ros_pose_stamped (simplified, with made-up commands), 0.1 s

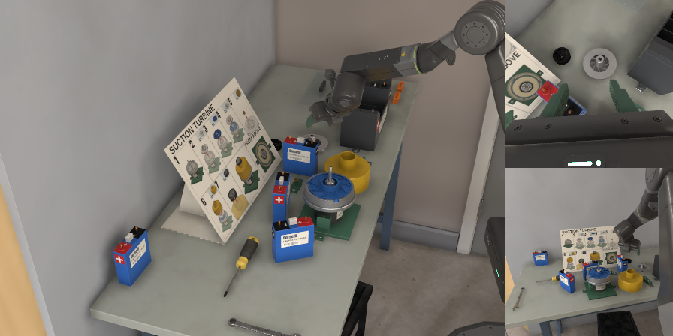R 629 -349 161, 30 -59 -75, -89 -45 -1, 63. Camera 635 1287 1129, 10 -82 -57, -99 -10 -3
pose: {position: {x: 0.6294, y: -0.3492, z: 0.1607}, orientation: {x: 0.797, y: -0.491, z: 0.302, w: 0.182}}
gripper: {position: 0.0625}

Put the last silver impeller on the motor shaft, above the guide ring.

pose: {position: {x: 0.6351, y: -0.3952, z: 0.1328}, orientation: {x: 0.798, y: -0.501, z: 0.286, w: 0.176}}
gripper: {position: 0.0595}
